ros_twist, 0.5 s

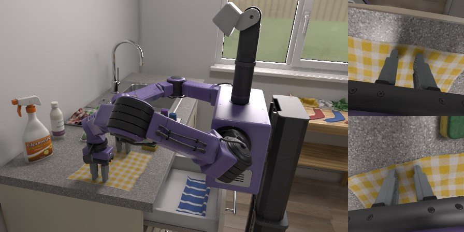R 498 -65 927, 0 0 -100, -100 6 0, 30. L 510 138 928, 0 0 -100, 100 -5 0, 30. Base. Camera 97 902 1555, 17 -90 -41, -98 -21 4

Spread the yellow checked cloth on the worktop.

right_twist: {linear: {x: -0.001, y: 0.001, z: -0.009}, angular: {x: 0.00, y: 0.00, z: 0.00}}
right_gripper: {position: 0.030}
left_twist: {linear: {x: 0.000, y: 0.000, z: -0.004}, angular: {x: 0.00, y: 0.00, z: 0.00}}
left_gripper: {position: 0.030}
cmd_vel: {linear: {x: 0.000, y: 0.000}, angular: {z: 0.000}}
